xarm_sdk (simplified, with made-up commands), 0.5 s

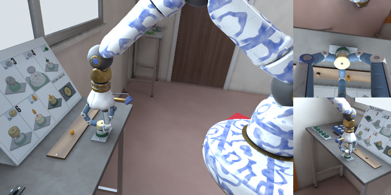R 567 128 36, 1 0 -100, 5 100 0, 32, tips 0 -24 132, 21 12 132, -20 12 132. Camera 172 584 487, 40 -78 -48, -87 -49 8
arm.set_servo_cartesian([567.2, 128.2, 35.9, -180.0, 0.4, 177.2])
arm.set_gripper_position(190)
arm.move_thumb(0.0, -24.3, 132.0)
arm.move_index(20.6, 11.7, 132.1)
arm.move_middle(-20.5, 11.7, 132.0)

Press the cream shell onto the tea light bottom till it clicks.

arm.set_servo_cartesian([566.5, 127.8, 13.9, -179.9, 0.4, 177.1])
arm.set_gripper_position(101)
arm.move_thumb(0.0, -9.3, 123.0)
arm.move_index(0.9, 0.2, 117.1)
arm.move_middle(-0.7, 0.5, 117.1)
